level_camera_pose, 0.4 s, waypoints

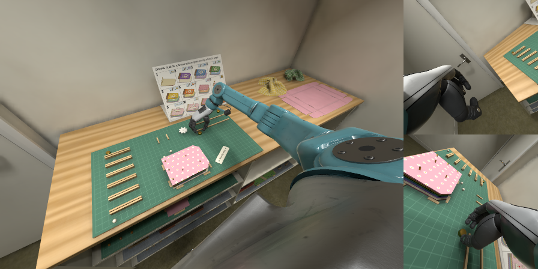R -9 528 527, -1 100 -1, -97 -1 -22, 27, tips 15 27 124, 24 68 126, 6 68 125. L -516 164 -87, 0 100 0, 60 0 -80, 13, tips 17 -27 107, 17 -67 108, 6 -44 74. Base. Head -37 47. Camera 572, 0 73 68, 100 0 0
R498632382499600499403499478027t500500500i500500500m500500500 L371541228500600500560500420013t500500500i500500500m500500500 B500500500 E500500

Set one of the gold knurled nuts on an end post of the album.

R498633382499600500403499477026t500501501i500499500m500500501 Li501500500
